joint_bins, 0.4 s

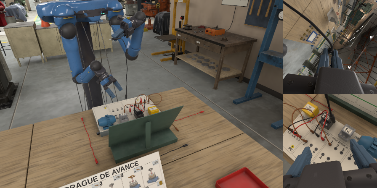R joints -1 -4 134 13 -93 -16, 487 -158 222, 57 23 -79, 37 -93 0, 94. L joints -20 53 104 64 -101 88, 520 -156 598, 0 -94 -35, 33 -33 88, 10. Torso joints 786. Base. Camera 1352 -808 846, -60 62 -51, 73 69 -2

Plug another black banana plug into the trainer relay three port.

128 128 128 128 128 128 255 128 128 128 128 128 128 0 128 128 128 128
